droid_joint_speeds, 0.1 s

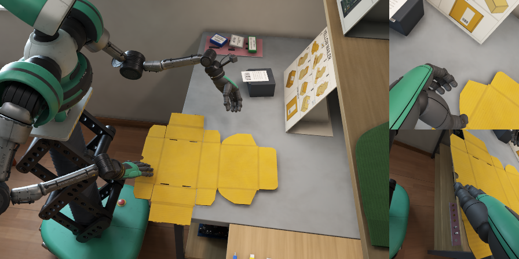R joints -22 48 -14 131 50 -59 -28, 257 -157 812, -7 -5 -100, 48 87 -8, 29, tips 55 104 74, 27 143 97, 5 153 102, -18 145 97, -40 121 88. L joints 31 17 -9 84 29 -78 81, 610 196 918, 22 -73 -65, -54 -64 54, 54, tips 15 -12 125, 21 -81 125, 4 -82 125, -13 -82 122, -27 -84 109. Torso joints 321. Base. Camera 646 -1051 2000, -11 71 -70, 99 14 -1

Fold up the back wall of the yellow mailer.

[-0.10, -0.14, -0.16, -0.06, -0.39, 0.10, 0.12, 0.69, 0.000, 0.000, 0.000, 0.000, 0.000, 0.000, 0.000, 0.000, 0.000, 0.000, 0.000, 0.000, 0.000, 0.000, 0.000, -0.18, -0.36, 0.25, 0.06, -0.55, 0.30, 1.38, 0.43, 0.000, 0.000, 0.000, 0.000, 0.000, 0.000, 0.000, 0.000, 0.000, 0.000, 0.000, 0.000, 0.000, 0.000, 0.000, -0.001, 0.000, 0.000, 0.00]
